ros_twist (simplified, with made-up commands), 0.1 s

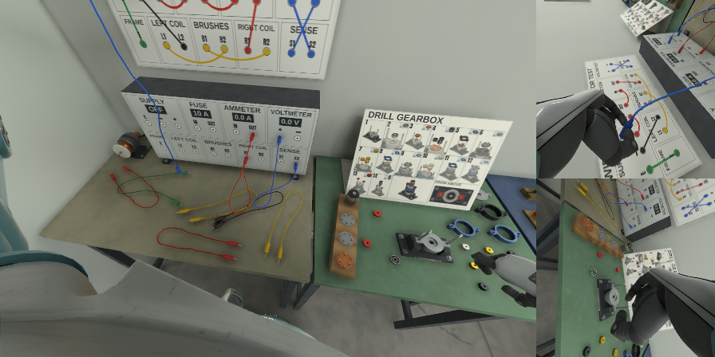R 376 -371 163, 30 -26 -92, 66 75 0, 11, tips 18 28 106, 17 66 108, 6 43 74. L 469 519 569, 63 50 -59, -61 79 0, 2, tips 18 -33 107, 19 -57 107, 6 -45 63. Base. Head 21 51. Camera 110 28 617, 59 23 -77, 36 -93 0

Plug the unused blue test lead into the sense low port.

right_twist: {linear: {x: 0.000, y: 0.000, z: 0.000}, angular: {x: 0.00, y: 0.00, z: 0.00}}
right_gripper: {position: 0.011}
right_thumb: {thumb_x: 0.000, thumb_y: 0.000, thumb_z: 0.000}
right_index: {index_x: 0.000, index_y: 0.000, index_z: 0.000}
right_middle: {middle_x: 0.000, middle_y: 0.000, middle_z: 0.000}
left_twist: {linear: {x: 0.097, y: -0.116, z: -0.008}, angular: {x: 0.03, y: -0.06, z: -0.97}}
left_gripper: {position: 0.000}
left_thumb: {thumb_x: 0.000, thumb_y: 0.000, thumb_z: 0.000}
left_index: {index_x: 0.000, index_y: 0.000, index_z: 0.000}
left_middle: {middle_x: 0.000, middle_y: 0.000, middle_z: 0.000}
cmd_vel: {linear: {x: 0.000, y: 0.000}, angular: {z: 0.00}}
head: {pan: 0.00, tilt: 0.00}
